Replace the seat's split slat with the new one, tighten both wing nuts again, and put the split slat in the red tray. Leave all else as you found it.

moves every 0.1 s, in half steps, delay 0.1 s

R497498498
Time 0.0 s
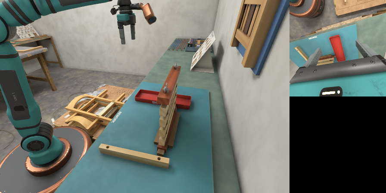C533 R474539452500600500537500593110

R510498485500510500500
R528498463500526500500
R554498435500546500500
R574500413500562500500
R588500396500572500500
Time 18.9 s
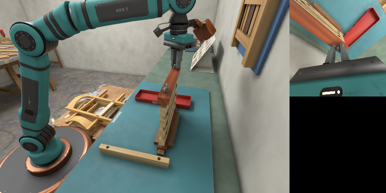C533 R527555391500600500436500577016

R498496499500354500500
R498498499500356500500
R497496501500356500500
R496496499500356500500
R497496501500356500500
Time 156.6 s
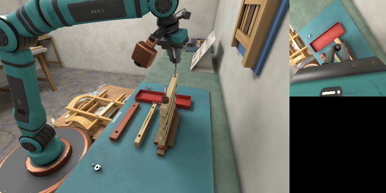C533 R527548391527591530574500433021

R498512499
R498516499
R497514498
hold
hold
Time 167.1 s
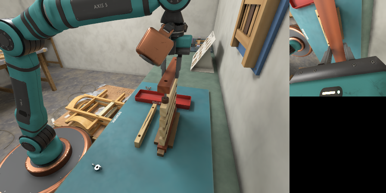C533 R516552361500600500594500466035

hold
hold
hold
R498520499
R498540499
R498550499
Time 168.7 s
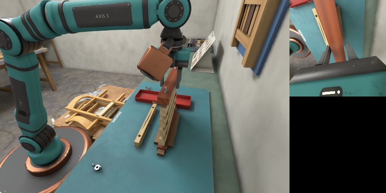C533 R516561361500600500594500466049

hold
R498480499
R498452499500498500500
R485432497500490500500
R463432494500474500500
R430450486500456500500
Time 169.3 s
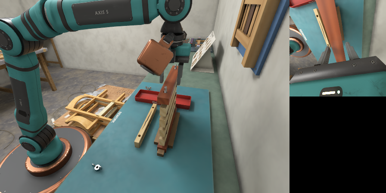C533 R516555361500600500595500469049

R400472475500440500500
R378496465500430500500
R370518457500424500500
R373540449500422500500
R383558444500422500500
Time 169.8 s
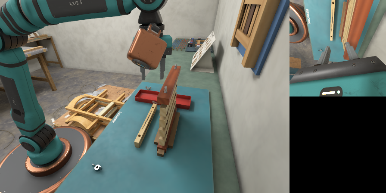C533 R496552355500600500599500511049

R394574439500422500491
R404586439498422499500
R412596437498422499500
R416600438498422499500
R422604437500422500500
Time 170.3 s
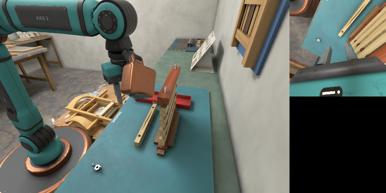C533 R476568343500600500579500561040

R424606438500422500500
R426606437500422500500
R426606437498422499500
R427600440498424499500
R432594444498430499500
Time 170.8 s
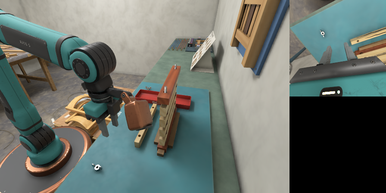C533 R461590331500600500537500593040

R439582451500438500500
R451570459500448500500
R461554468500458500500
R471538475498470499500
R480524486499480502500
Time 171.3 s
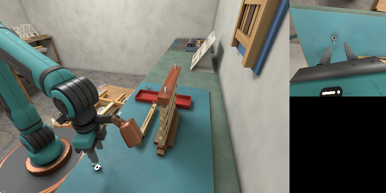C533 R451605322500600501499499600040

R487512491
R493506495500494500500
hold
hold
hold
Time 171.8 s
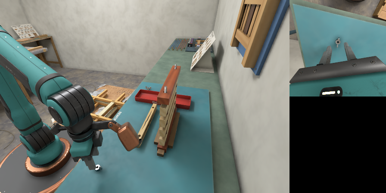C533 R449608320500600500492500600040

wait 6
R501498503
hold
hold
hold
hold
R498522503
R498548503500498500500
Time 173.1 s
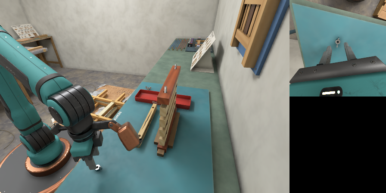C533 R449608320500600500492500600040

R498564503
R499560502
R499540502
hold
hold
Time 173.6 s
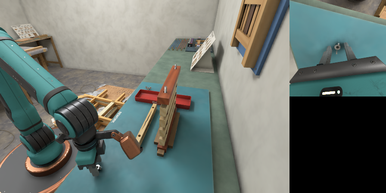C533 R449619320500600501491500600040

hold
R499498502500500500460
hold
hold
hold
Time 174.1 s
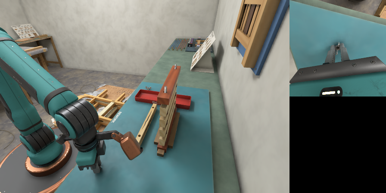C533 R449619320500600501491499600016

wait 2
R501470503500490500500
R507438507500474500500
R527408521498448499500
R547392537498424499500
R564388549500408500500
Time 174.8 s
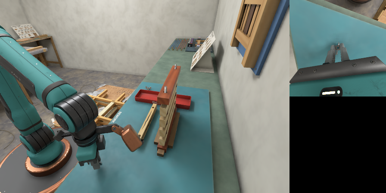C533 R451610322500600500474500597016

R574386555500400500500
R575386556502398501500
R577386558502398501500
R577384558502398501500
R577384558500398500500
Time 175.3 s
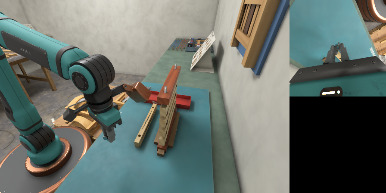C533 R466588332500600500419500559016

R577384558500396500500
R580386557500396500500
R582388554502396501500
R584392550502398501500
R587400543502402501500
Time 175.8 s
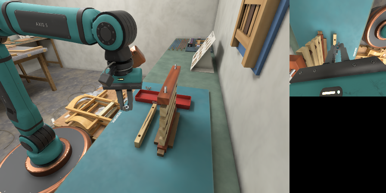C533 R482565343500600500400500491016

R589410537500408500500
R585426524500418500500
R580442514500430500500
R568462503501444498500
R554476496501458498500
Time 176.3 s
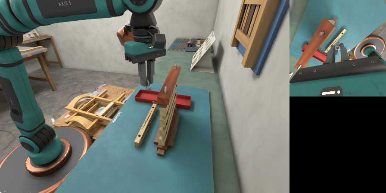C533 R498550349499600500420499440016

R535488495500472500500
R521492495500482500500
hold
R503496499
hold
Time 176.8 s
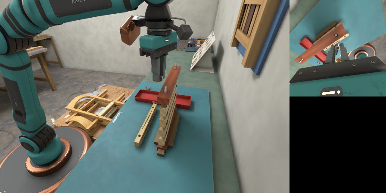C533 R505548348499600500434500425016

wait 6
R497498498
hold
hold
hold
hold
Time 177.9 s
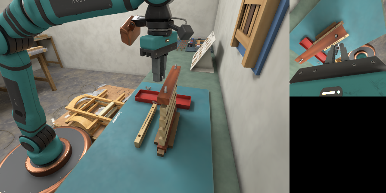C533 R506548348500600500434500425016

R511500488
R524504475
R528506470
R523506474
R510504485498500499500
R505506493
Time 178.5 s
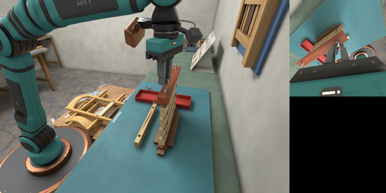C533 R510549344499600500434500425016

R501512498
R500516500
R497514501
hold
hold
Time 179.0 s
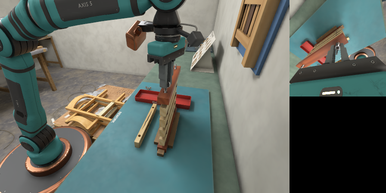C533 R510551343500600500434500425016

hold
R492492504
R485478511
R474474521
R465476527
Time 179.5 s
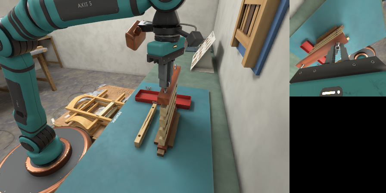C533 R510550344500600500434500425016

R470486523
hold
hold
hold
hold
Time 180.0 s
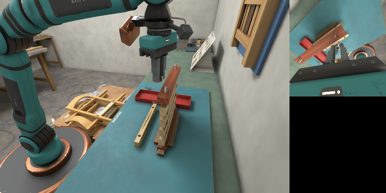C533 R505548348500600500434500425016

hold
hold
R512502489
R525504478
R530506474
R525506478
